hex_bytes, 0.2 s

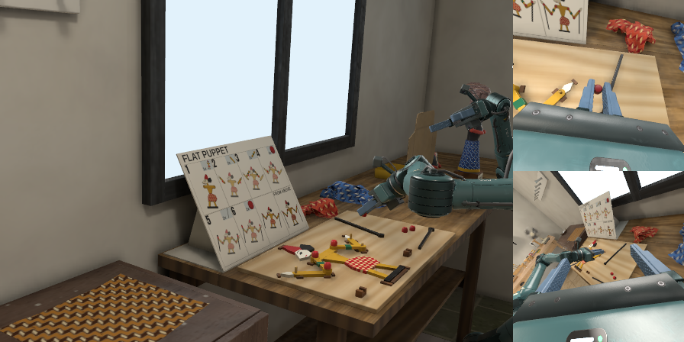R 585 195 1664, -90 28 -33, -21 40 89, 110. L 323 428 1476, -52 69 50, 68 -1 73, 16. Base. Camera 514, 1 22 98, 100 -4 0

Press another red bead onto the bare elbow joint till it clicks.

8008008008008008000006FE6346FD8408117C1FFF800800800
